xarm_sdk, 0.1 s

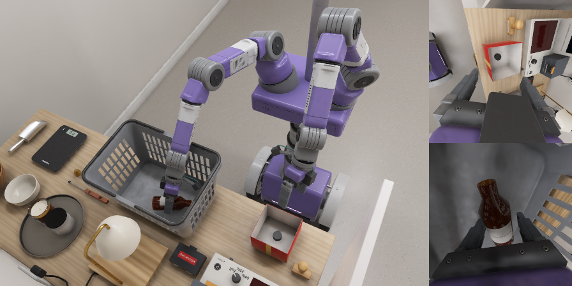R 654 -285 937, 41 -12 -91, 86 40 33, 70. L 515 138 1109, 40 -3 -91, 88 -25 40, 94. Camera 1011 287 2113, -46 -38 -80, -49 86 -13
right.set_servo_cartesian([654.3, -285.2, 937.4, 160.1, 15.6, 109.4])
right.set_gripper_position(630)
left.set_servo_cartesian([514.8, 138.1, 1108.9, 156.4, -4.1, 75.9])
left.set_gripper_position(849)

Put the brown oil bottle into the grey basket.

right.set_servo_cartesian([648.5, -284.4, 969.4, 160.1, 15.6, 109.4])
left.set_servo_cartesian([514.6, 138.1, 1109.1, 156.4, -4.1, 75.8])
